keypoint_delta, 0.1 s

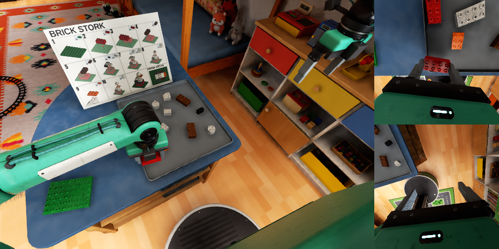R 393 301 400, 0 100 0, 93 0 37, 110. L -80 534 227, 0 100 1, 95 0 31, 63. Base. Camera 607, 6 83 56, 100 -8 0

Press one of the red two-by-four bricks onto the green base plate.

R500500500 L448501481491499496510499506 B500500500
